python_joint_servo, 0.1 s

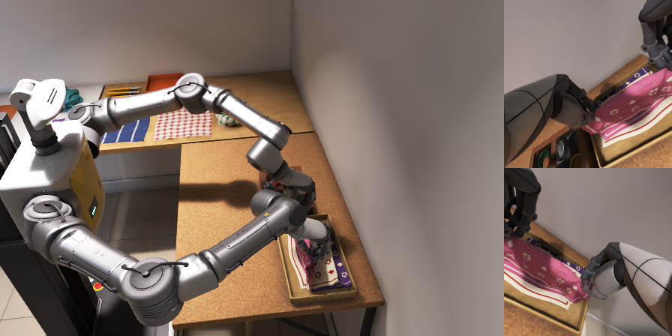R joints 81 64 -70 80 -107 62 -140, 752 -272 916, 2 0 -100, 100 -2 2, 0, tips 18 46 132, 25 61 134, 6 62 134, -11 59 131. L joints 106 21 -94 55 -98 61 -118, 760 -98 913, 2 0 -100, -100 2 -2, 0, tips 18 -47 133, 25 -60 135, 6 -58 134, -11 -54 131. Torso joints 575. Base. Camera 543 -986 1805, 6 78 -63, 99 -11 -4
right.servo_j([1.416, 1.116, -1.216, 1.400, -1.875, 1.085, -2.445])
right.gripper.move(0.000)
right.move_thumb(0.018, 0.046, 0.132)
right.move_index(0.025, 0.061, 0.134)
right.move_middle(0.006, 0.062, 0.134)
right.move_ring(-0.011, 0.059, 0.131)
left.servo_j([1.842, 0.358, -1.643, 0.959, -1.717, 1.060, -2.063])
left.gripper.move(0.000)
left.move_thumb(0.018, -0.047, 0.133)
left.move_index(0.025, -0.060, 0.135)
left.move_middle(0.006, -0.058, 0.134)
left.move_ring(-0.011, -0.054, 0.131)
torso.move(0.575)
base.move(0.000, 0.000, 0.000)

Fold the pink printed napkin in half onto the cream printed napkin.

right.servo_j([1.417, 1.129, -1.215, 1.423, -1.875, 1.092, -2.434])
right.move_thumb(0.018, 0.049, 0.131)
right.move_index(0.024, 0.058, 0.133)
right.move_middle(0.006, 0.061, 0.134)
left.servo_j([1.848, 0.365, -1.645, 0.982, -1.719, 1.065, -2.048])
left.move_thumb(0.018, -0.053, 0.131)
left.move_index(0.024, -0.054, 0.133)
left.move_middle(0.006, -0.056, 0.134)
